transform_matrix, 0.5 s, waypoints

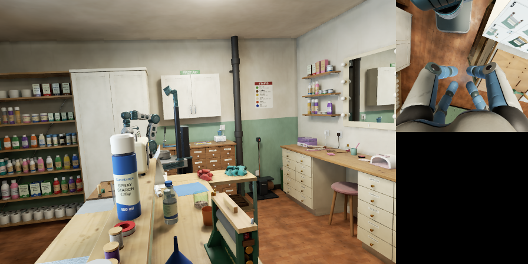R 412 132 285, 0 0 -100, 66 75 0, 34, tips 0 -26 157, 27 0 158, 0 27 157, -26 0 158. Base. Camera 672 2275 564, -41 -91 -10, -91 42 -6
matrix: -0.749 0.662 -0.004 0.412 0.662 0.749 0.000 0.132 0.003 -0.003 -1.000 0.285; gripper: 0.034; thumb: 0.000 -0.026 0.157; index: 0.027 0.000 0.158; middle: 0.000 0.027 0.157; ring: -0.026 0.000 0.158
base: 0.000 0.000 0.000

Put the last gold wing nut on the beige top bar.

matrix: -0.675 0.738 -0.003 0.541 0.738 0.675 0.002 0.253 0.004 -0.001 -1.000 0.200; middle: 0.000 0.026 0.157
